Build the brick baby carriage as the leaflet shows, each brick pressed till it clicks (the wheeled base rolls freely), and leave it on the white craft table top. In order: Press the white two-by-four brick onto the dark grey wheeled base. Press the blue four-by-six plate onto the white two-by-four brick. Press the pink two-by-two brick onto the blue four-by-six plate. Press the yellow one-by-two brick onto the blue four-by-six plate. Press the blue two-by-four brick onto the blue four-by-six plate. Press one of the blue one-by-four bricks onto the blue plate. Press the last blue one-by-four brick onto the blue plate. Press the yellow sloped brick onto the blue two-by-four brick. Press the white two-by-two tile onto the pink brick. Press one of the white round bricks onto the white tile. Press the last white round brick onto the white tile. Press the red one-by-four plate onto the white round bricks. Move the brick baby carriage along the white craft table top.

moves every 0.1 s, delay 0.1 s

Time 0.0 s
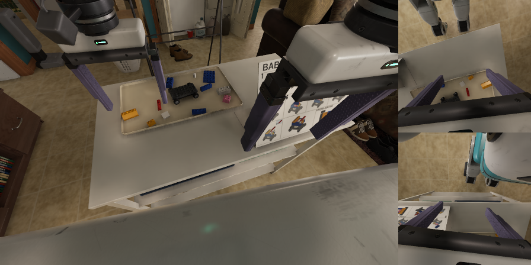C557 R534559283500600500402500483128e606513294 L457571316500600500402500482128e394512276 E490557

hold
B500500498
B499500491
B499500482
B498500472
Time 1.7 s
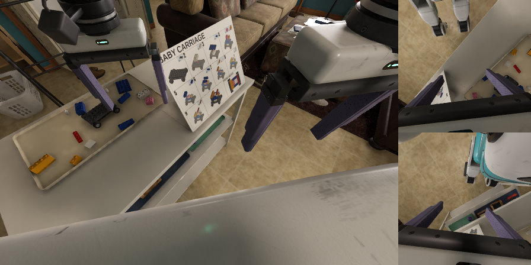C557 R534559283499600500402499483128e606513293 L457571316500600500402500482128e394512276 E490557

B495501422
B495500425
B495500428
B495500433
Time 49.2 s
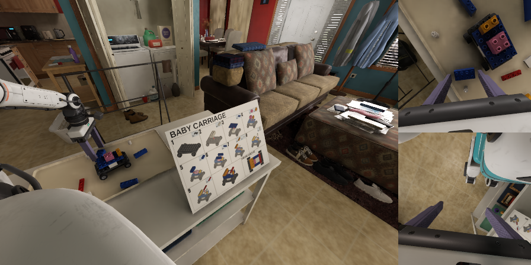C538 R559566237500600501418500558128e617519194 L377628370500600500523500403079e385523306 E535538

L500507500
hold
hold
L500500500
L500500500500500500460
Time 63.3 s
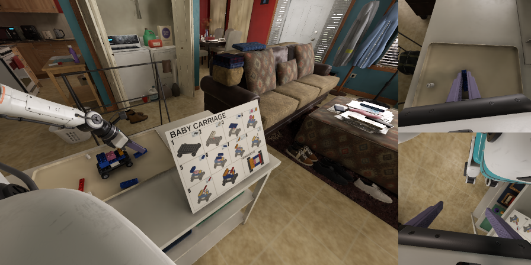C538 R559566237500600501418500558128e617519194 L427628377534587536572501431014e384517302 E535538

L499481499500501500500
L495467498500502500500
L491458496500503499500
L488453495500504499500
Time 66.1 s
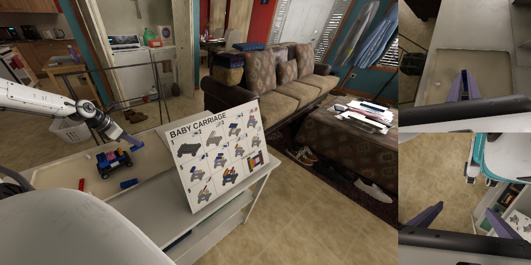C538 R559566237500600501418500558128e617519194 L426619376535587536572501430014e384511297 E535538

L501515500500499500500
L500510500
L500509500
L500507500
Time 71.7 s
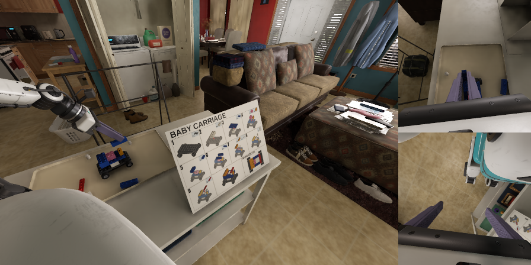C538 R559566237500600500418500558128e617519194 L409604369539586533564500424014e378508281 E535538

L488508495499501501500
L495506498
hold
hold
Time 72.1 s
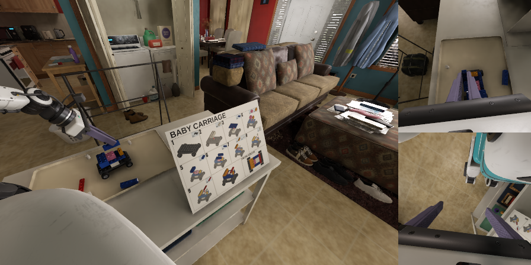C538 R559566237500600500418500558128e617519194 L404606367539587532563500423014e377509281 E535538

hold
L500503500501500500500
L499507500501501500500
L500510500
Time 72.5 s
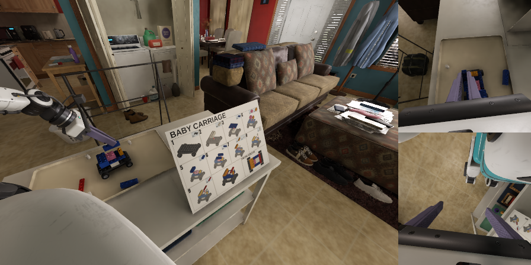C538 R559566237500600501418500558128e617519194 L404608367539586532563501422014e376510281 E535538

L500511500
L499508498
L497505496
L499503496
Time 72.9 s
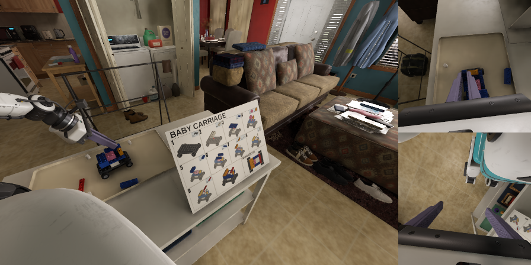C538 R559566237500600501418500558128e617519194 L403611366539586532563501422014e376512282 E535538

L501503496
L500504497
L499504499
L500504500
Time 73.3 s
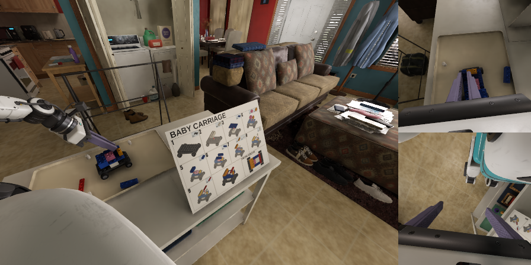C538 R559566237500600501418500558128e617519194 L403613365539586532563501422014e376512281 E535538

L499504501
hold
L499504500
hold
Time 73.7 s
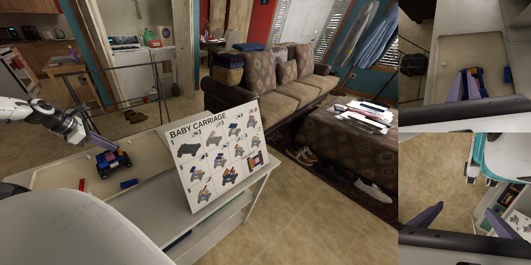C538 R559566237500600501418499558128e617519194 L403613365539586532563500422014e375512282 E535538

hold
L499507500501500498500
L499511500502500497500
L499510500502500498500
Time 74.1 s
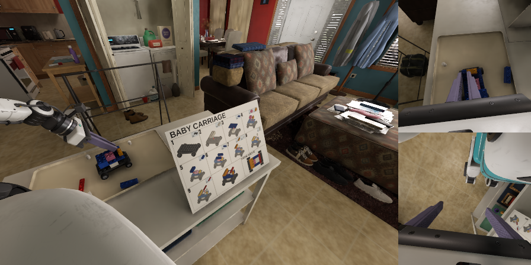C538 R559566237500600501418499558128e617519194 L403614365542584534563500422014e374514281 E535538

hold
L499505500498500502500
L500502500496500504500
L500501501497500504500
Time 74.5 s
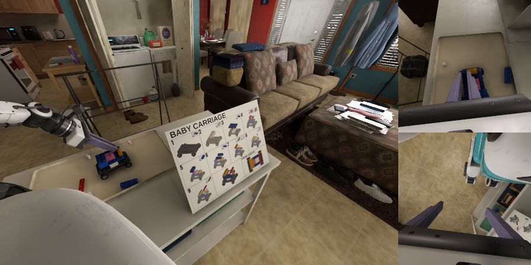C538 R559566237500600501418499558128e617519194 L403614365541585533563500422014e374514281 E535538

hold
hold
L499501500500500500515
hold
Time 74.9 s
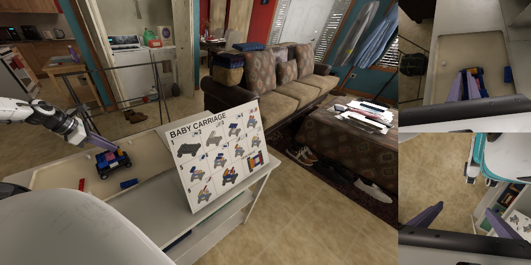C538 R559566237500600501418500558128e617519194 L403614365539586532563500422014e375513282 E535538

hold
hold
hold
hold
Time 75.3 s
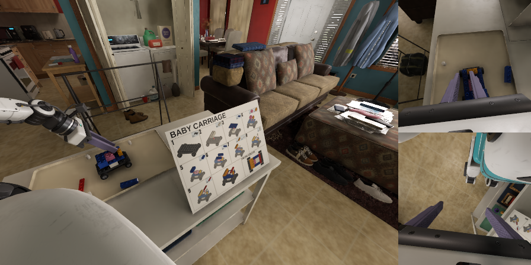C538 R559566237500600501418500558128e617519194 L403614365539586532563500422029e376513282 E535538

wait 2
L503492497
L507484493500502500500
L516484481500505500500
L526489469500508500500
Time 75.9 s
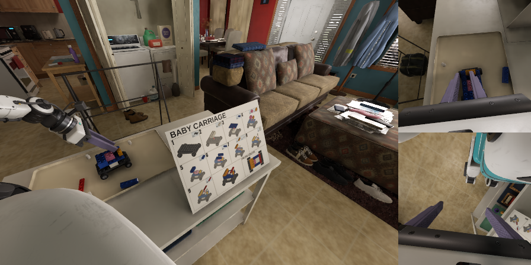C538 R559566237500600500418500558128e617519194 L405610364539586531562500421029e376510280 E535538

L532497462500510500500
L534506460500512500500
L532517462499512500500
L529525467499511499500
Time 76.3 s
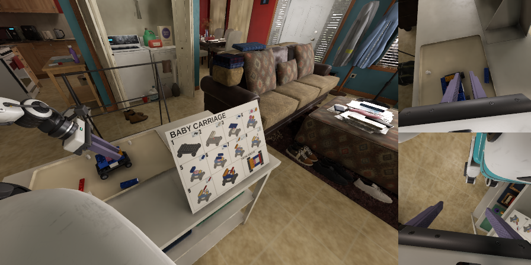C538 R559566237500600500418500558128e617519194 L417609348543587526550501413029e377505273 E535538

L524527472499509499500
L518523478500507500500
L512517485500505500500
L507511491
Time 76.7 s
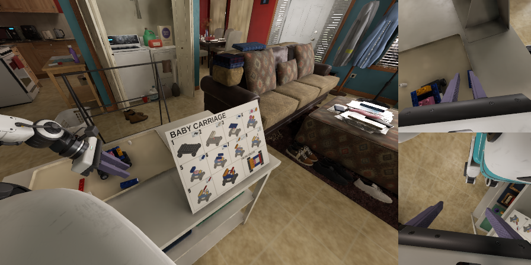C538 R559566237500600501418500558128e617519194 L428620335546586519537501407029e376508275 E535538

L503505496499501500500
hold
hold
hold
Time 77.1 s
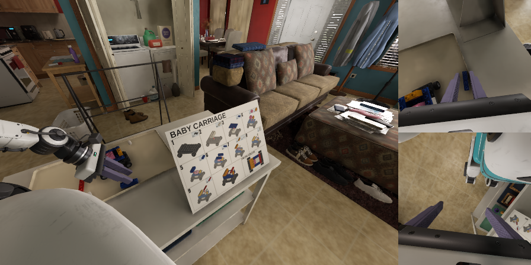C538 R559566237500600501418500558128e617519194 L430622334547587518535500407029e376508276 E535538

L500505501
L500511501500501500500
L500514500
L500512500
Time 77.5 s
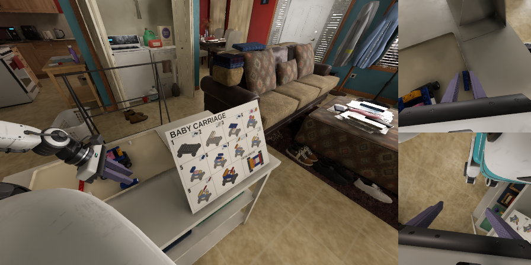C538 R559566237500600501418500558128e617519194 L430625334547587517535500406029e375511279 E535538

L499507500
hold
hold
L501500500
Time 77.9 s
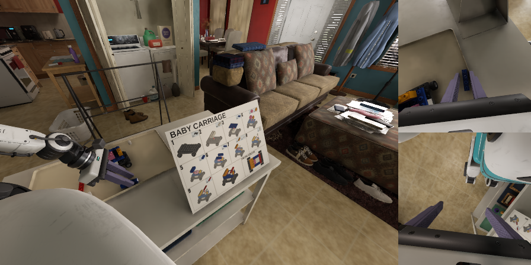C538 R559566237500600501418500558128e617519194 L430628334547587517535500406029e375512280 E535538

L501500500500500500471
hold
hold
hold
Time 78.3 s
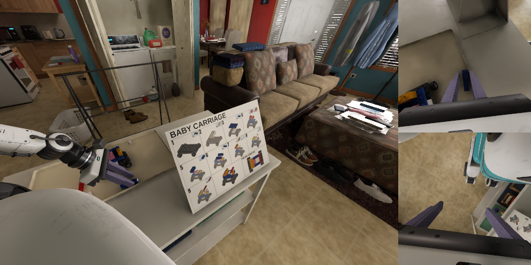C538 R559566237500600501418500558128e617519194 L430628334547587517535500406029e375512280 E535538

hold
hold
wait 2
L498490502500499500500
L496478505500497500500
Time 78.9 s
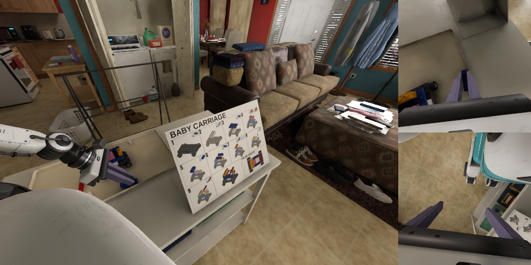C538 R559566237500600500418500558128e617519194 L430628334547587517535500406014e375512280 E535538

L490466511500493500500
L484458519500490500500
L479456526500487500500
L475462531500485500500
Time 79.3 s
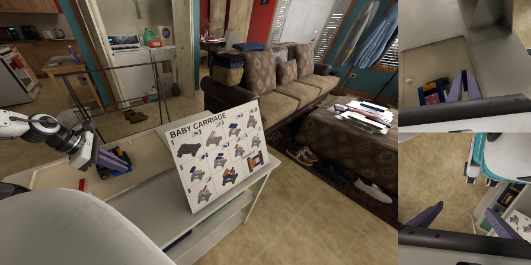C538 R559566237500600500418500558128e617519194 L424612340544587523546500411014e377504273 E535538

L474478532500487499500
L476494530501489499500
L483505522501492500500
L489509512
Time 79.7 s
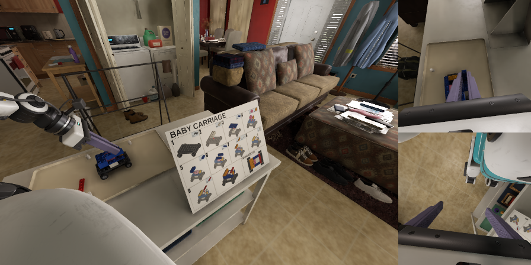C538 R559566237500600501418500558128e617519194 L414604353540586531561500421014e379502271 E535538

L495506505500498501500
L498502502
hold
hold
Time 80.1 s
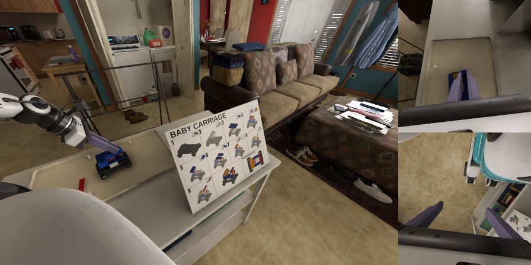C538 R559566237500600501418500558128e617519194 L412606355538587532564500423014e378503274 E535538

L505495495500502500500
L511491490500505500500
L519501480500509500500
L526516472500513499500
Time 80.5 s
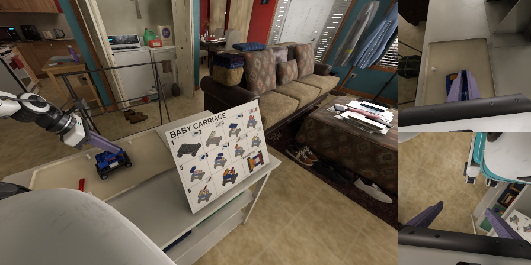C538 R559566237500600501418500558128e617519194 L416605351540587529558500418014e379501272 E535538

L528526467500515499500
L526531466500515500500
L521530472500512500500
L515528480499509500500
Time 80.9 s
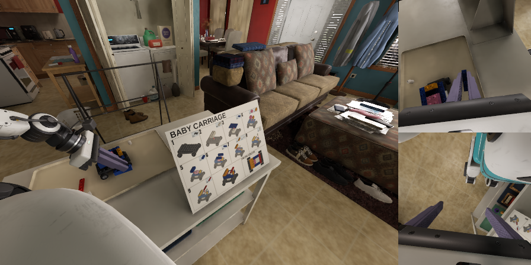C538 R559566237500600501418500558128e617519194 L428617337546586520540501408014e376506274 E535538

L508522488499505500500
L504516494500502500500
L501511498
L500509500
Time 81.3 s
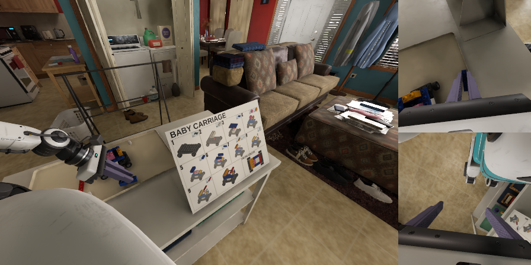C538 R559566237500600501418500558128e617519194 L430625334547586518535500406014e375510277 E535538

L500507501
L499505501
L499504500
L500503500
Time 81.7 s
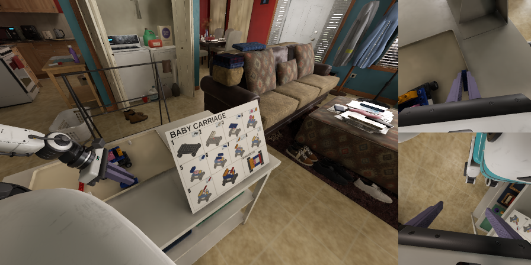C538 R559566237500600501418500558128e617519194 L430627334547586518535500406014e375512279 E535538

hold
L500501500
hold
hold
L500501500500500500517
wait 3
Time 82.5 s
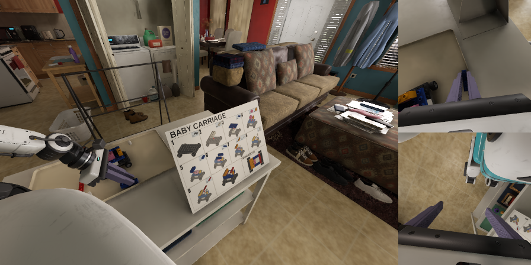C538 R559566237500600501418500558128e617519194 L430628334547586518535500406014e375512279 E535538

hold
hold
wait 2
L500493500
L500487500
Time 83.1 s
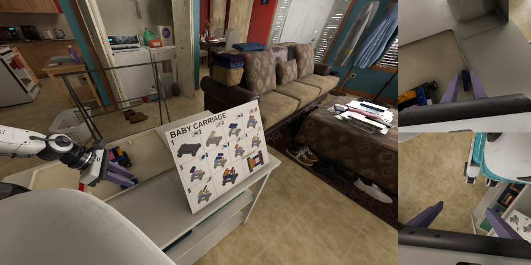C538 R559566237500600501418500558128e617519194 L430628334547586518535500406031e375512279 E535538

L500486500
L500489500
L500494499
hold
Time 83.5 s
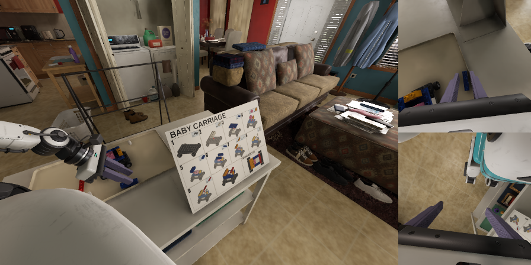C538 R559566237500600501418500558128e617519194 L430623334547586518535500406031e376509276 E535538

hold
hold
L500505501
L500510501500501501500
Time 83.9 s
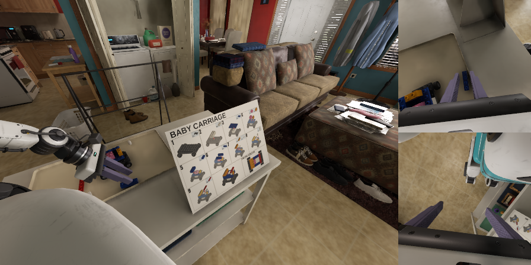C538 R559566237500600501418500558128e617519194 L430623334547586518535500406031e376509276 E535538

L500513501
L500513500
L500508500
hold
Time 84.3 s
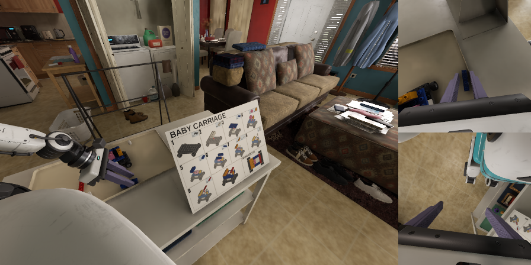C538 R559566237500600501418500558128e617519194 L430628334547587517534500406031e375511279 E535538

hold
L500500500500500500469
hold
hold
hold
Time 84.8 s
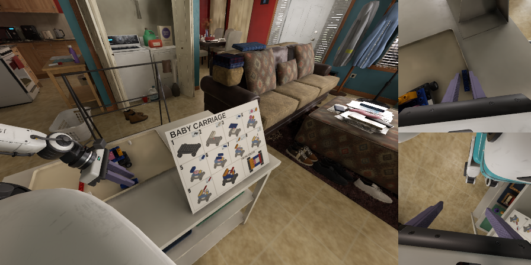C538 R559566237500600501418500558128e617519194 L430628334547587517535500406017e375512280 E535538

hold
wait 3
L499490501500499500500
L496478504500497500500
L490465512500493500500
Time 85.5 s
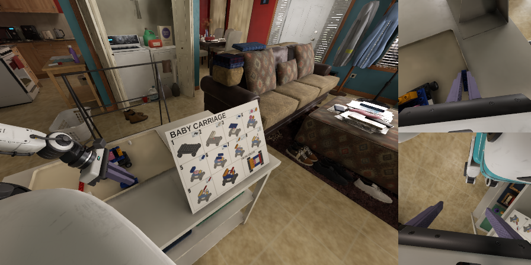C538 R559566237500600500418500558128e617519194 L430625334546587518536500407014e376509277 E535538

L484458520500489499500
L479457526500487499500
L476462530500486499500
L474478532500487500500
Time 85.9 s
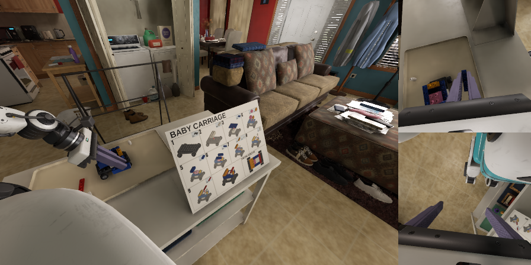C538 R559566237500600500418500558128e617519194 L423610342544587524548500413014e378502271 E535538

L475494530500489500500
L482505522501492500500
L489508512501495500500
L496506505
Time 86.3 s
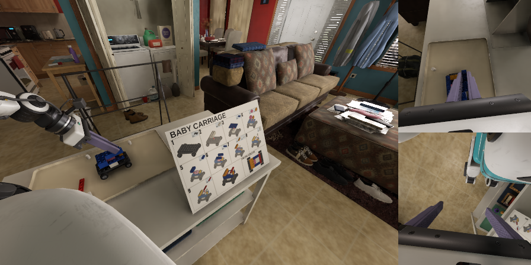C538 R559566237500600501418500558128e617519194 L413605355539586531563500422014e378503273 E535538

hold
L500501500
hold
L501499499
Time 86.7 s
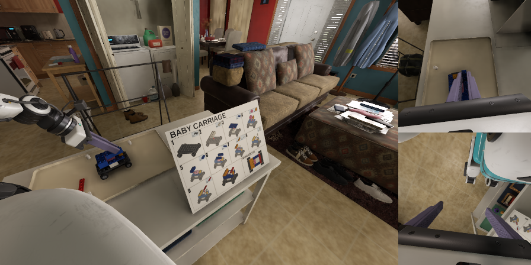C538 R559566237500600501418500558128e617519194 L412606355539586532563500423014e378503274 E535538

L505494496500502500500e504494498
L510491490500505500500
L518502480500509500500
L526516472500513500500
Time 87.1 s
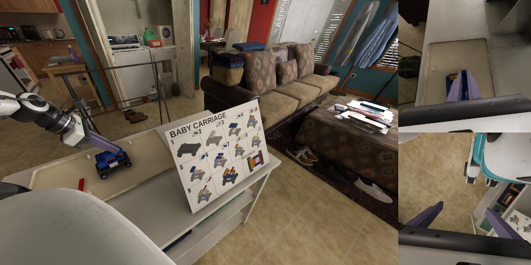C538 R559565237500600501418500558128e617519194 L417605351541586529558500418014e379501272 E535538

L528527467500515500500
L526531467500515500500
L521530472499512500500
L515527480499509500500
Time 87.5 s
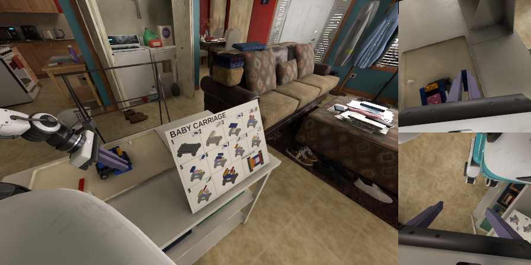C538 R559565237500600501418500558128e617519194 L428617337546586520540500408014e377506274 E535538

L508522488500505500500
L504516495500502500500
L501511498
L500509500
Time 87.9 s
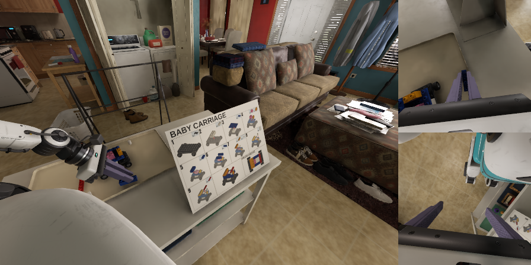C538 R559565237500600501418500558128e617519194 L430624334547586518535500406014e376509278 E535538

L500507500
L499506500
L499504500
L500503501
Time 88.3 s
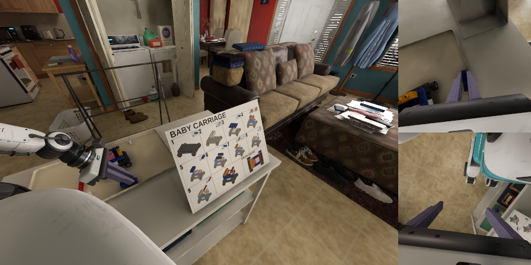C538 R559565237500600501418500558128e617519194 L430627334547587518535500406014e376511279 E535538

hold
hold
L500501500500500500517
hold
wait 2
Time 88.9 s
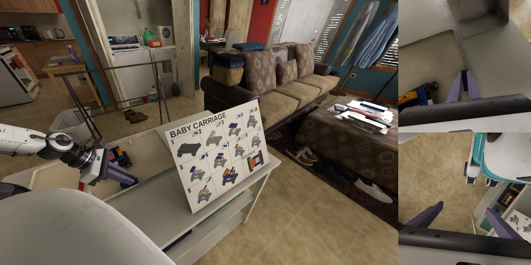C538 R559566237500600501418500558128e617519194 L430628334547587518535500406031e375512280 E535538

L500500500
hold
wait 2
L500493500
L500487500
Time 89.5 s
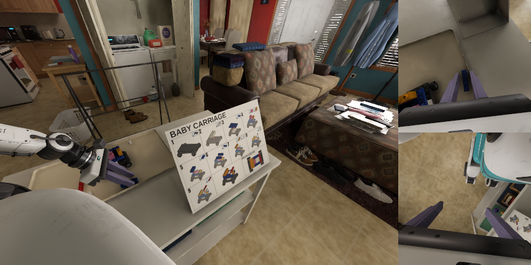C538 R559565237500600500418500558128e617519194 L430628334547587518535500406031e375512280 E535538

L500486499
L500489499
L500494500
hold
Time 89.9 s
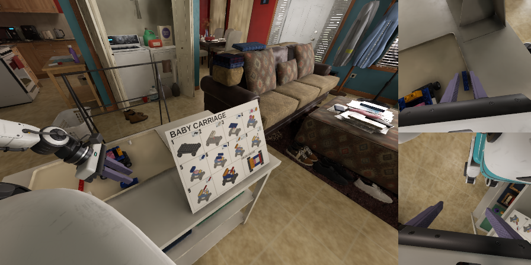C538 R559565237500600501418500558128e617519194 L430622334547587518535500406031e376508277 E535538

hold
hold
L500505500
L500510501500499500500
L500513501
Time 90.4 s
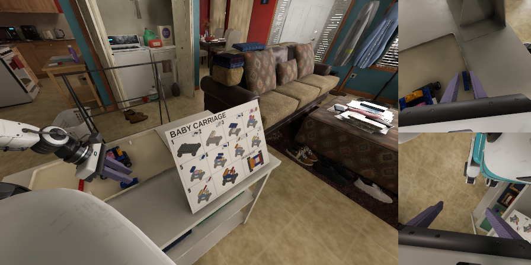C538 R559565237500600501418500558128e617519194 L430623334547587518535500406031e376508277 E535538

L499512500
L500508500
hold
hold
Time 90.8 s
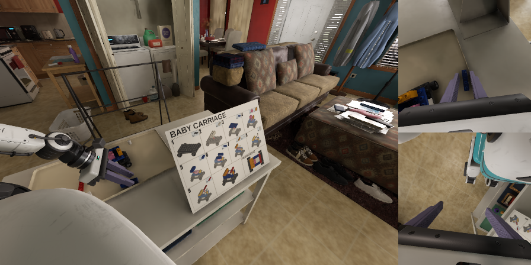C538 R559565237500600501418500558128e617519194 L430628334547586518536500407031e375511280 E535538

hold
L500500500500500500469
hold
hold
hold
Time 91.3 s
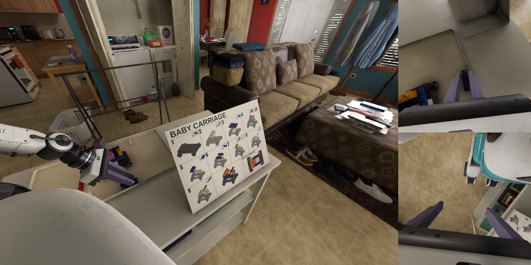C538 R559565237500600501418500558128e617519194 L430628334547587518536500407015e375511280 E535538

hold
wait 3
L498489501
L496478504500498500500
L491466512500493500500
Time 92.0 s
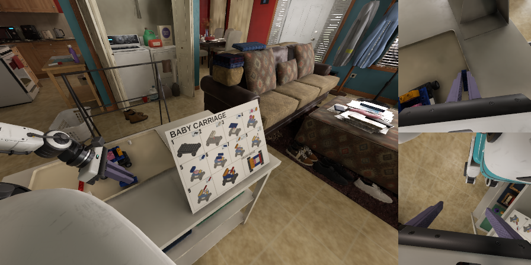C538 R559565237500600500418500558128e617519194 L429623335546587519537500407014e376509277 E535538

L486458520500489500500
L480457527500487499500
L477462531500486499500
L476478532500487500500
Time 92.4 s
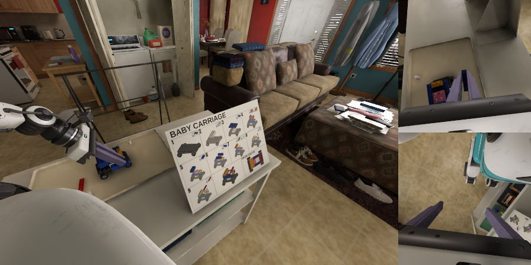C538 R559565237500600501418500558128e617519194 L421605346543586527554500416014e379500270 E535538

L477494530500489500500
L483505523500493500500
L489509513501496500500
L496506505
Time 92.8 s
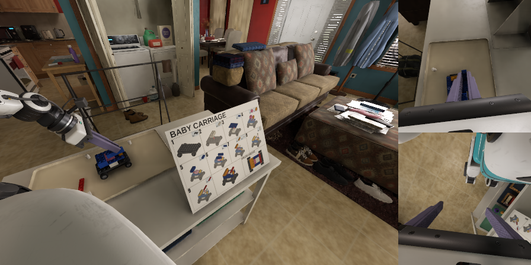C538 R559565237500600501418500558128e617519194 L414606356539586531563499422014e379502275 E535538

hold
hold
L500501500
L501500499
L504495495500502500500
